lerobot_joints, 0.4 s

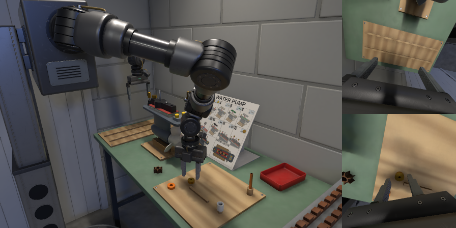R joints 73 48 -123 106 -48 -22 -69, 386 -350 40, 0 0 -100, 53 -85 0, 44. L joints 100 33 -124 113 -61 -2 79, 469 249 213, 0 0 -100, -100 -4 0, 110. Torso joints 855. Base. Camera -77 -959 560, 50 80 -34, 84 -54 -3
{"right_j1.pos": 73.2, "right_j2.pos": 47.6, "right_j3.pos": -122.8, "right_j4.pos": 105.5, "right_j5.pos": -48.1, "right_j6.pos": -22.1, "right_j7.pos": -69.0, "right_grip.pos": 40, "left_j1.pos": 100.2, "left_j2.pos": 32.7, "left_j3.pos": -123.7, "left_j4.pos": 112.8, "left_j5.pos": -60.5, "left_j6.pos": -2.5, "left_j7.pos": 78.9, "left_grip.pos": 100, "t1.pos": 854.7, "forward.pos": 0.0, "left.pos": 0.0, "turn_left.pos": 0.0}

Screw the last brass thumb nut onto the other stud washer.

{"right_j1.pos": 71.9, "right_j2.pos": 47.2, "right_j3.pos": -122.8, "right_j4.pos": 103.9, "right_j5.pos": -46.9, "right_j6.pos": -22.1, "right_j7.pos": -70.2, "right_grip.pos": 40, "left_j1.pos": 100.3, "left_j2.pos": 32.7, "left_j3.pos": -123.7, "left_j4.pos": 112.8, "left_j5.pos": -60.5, "left_j6.pos": -2.5, "left_j7.pos": 78.9, "left_grip.pos": 100, "t1.pos": 854.7, "forward.pos": 0.0, "left.pos": 0.0, "turn_left.pos": 0.0}
